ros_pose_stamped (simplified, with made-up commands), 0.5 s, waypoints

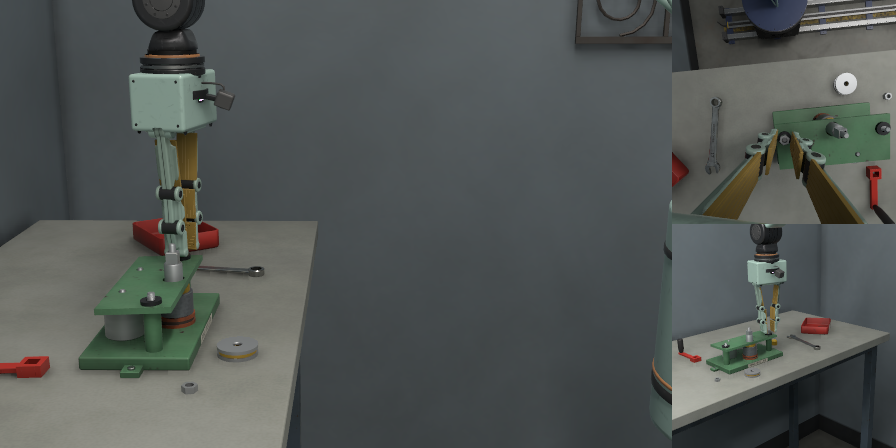R 489 -706 114, 0 0 -100, 93 38 0, 26. Base. Camera 1315 199 440, -77 -58 -25, -60 80 0
pose: {position: {x: 0.4894, y: -0.7058, z: 0.1139}, orientation: {x: -0.558, y: -0.830, z: 0.000, w: 0.001}}
gripper: {position: 0.0265}
base: {forward: 0.0000, left: 0.0000, turn_left: 0.000}

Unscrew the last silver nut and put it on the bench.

pose: {position: {x: 0.4897, y: -0.7062, z: 0.1139}, orientation: {x: -0.743, y: -0.670, z: -0.001, w: 0.001}}
base: {forward: 0.0001, left: 0.0001, turn_left: 0.000}
